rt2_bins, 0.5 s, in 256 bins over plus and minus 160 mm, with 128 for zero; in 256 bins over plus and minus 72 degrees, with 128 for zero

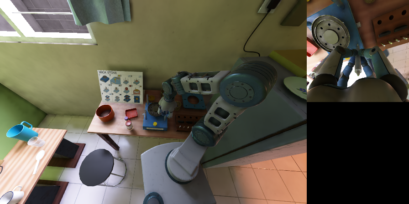R 371 -10 153, 0 0 -100, -99 -17 0, 8, tips 0 -13 156, 13 0 157, 0 14 157, -14 0 157. Base. Head -11 52. Camera 13 149 773, 60 -12 -79, -19 -98 0

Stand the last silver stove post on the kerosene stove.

0 128 128 108 128 128 140 255 128 127 129 128 128 128 128 128 128 128 128 128 128 128 128 128 128
